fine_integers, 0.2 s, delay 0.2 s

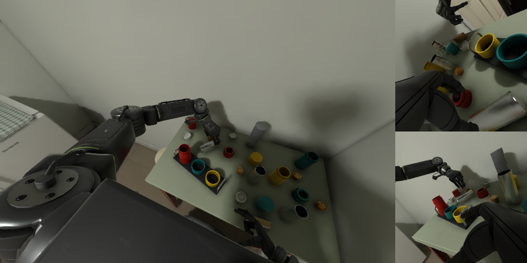R 198 -88 102, -17 92 -34, 98 18 0, 81, tips 13 -11 103, 20 89 104, 5 90 105, -8 34 55, -18 33 50. L 525 118 101, 16 -9 -98, 48 88 0, 55, tips 12 -5 105, 20 -73 105, 5 -72 105, -8 -34 55, -18 -33 50. Base. Head 23 52. Camera 122 30 678, 57 24 -78, 39 -92 0
19794,-8831,10227,-12985,-15631,-9093,8060,1267,-1060,10322,1969,8894,10429,545,8961,10528,-839,3395,5547,-1825,3307,5000,52495,11778,10053,7250,28677,-759,5455,1220,-539,10479,2034,-7283,10509,531,-7227,10536,-811,-3360,5542,-1758,-3292,4970,0,0,0,4002,8999

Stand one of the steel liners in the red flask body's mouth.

19778,-8850,10227,-12972,-15616,-9097,8060,1252,-1034,10330,1976,8898,10428,550,8962,10529,-840,3398,5543,-1798,3264,5035,52675,12801,6779,9678,27799,-1057,5448,1227,-549,10482,2018,-7298,10594,534,-7234,10532,-814,-3353,5540,-1827,-3287,4974,4,-9,-2,3999,8998
